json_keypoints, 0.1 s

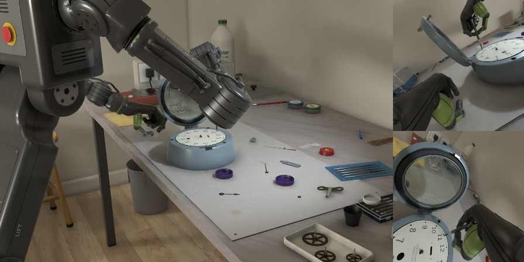R 497 -167 126, 10 -5 -99, 93 36 8, 0, tips 18 35 106, 19 52 108, 7 45 63, -10 43 56, -22 42 51. L 448 45 26, 16 -34 -93, -83 47 -31, 3, tips 17 -34 107, 18 -60 107, 6 -43 74, -10 -40 66, -21 -39 59. Base. Camera -638 -989 554, 74 59 -33, 61 -79 -4
{"right": {"points": [484.1, -161.0, 245.0, 487.3, -170.6, 125.0, 505.8, -163.3, 126.5], "thumb": [17.8, 35.4, 106.5], "index": [19.0, 52.4, 108.0], "middle": [6.7, 44.5, 62.9], "ring": [-9.7, 43.3, 55.8], "little": [-21.9, 41.6, 50.6]}, "left": {"points": [429.7, 85.4, 137.2, 439.1, 50.1, 22.4, 457.8, 39.4, 29.4], "thumb": [17.4, -33.9, 106.6], "index": [18.3, -59.7, 107.4], "middle": [6.1, -43.4, 74.2], "ring": [-10.0, -40.2, 66.2], "little": [-21.4, -39.3, 59.4]}, "base": [0.0, 0.0, 0.000]}

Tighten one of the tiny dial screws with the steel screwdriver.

{"right": {"points": [484.9, -168.4, 246.7, 491.8, -173.8, 126.6, 505.8, -159.6, 128.4], "thumb": [19.3, 48.3, 99.6], "index": [22.1, 40.6, 100.3], "ring": [-9.8, 43.5, 55.7], "little": [-21.5, 41.7, 50.6]}, "left": {"points": [430.4, 85.6, 136.8, 439.6, 50.3, 21.9, 458.6, 39.6, 29.0], "thumb": [17.3, -33.7, 106.7], "index": [18.2, -59.8, 107.5], "middle": [6.0, -43.3, 73.4], "little": [-21.1, -39.3, 59.5]}}
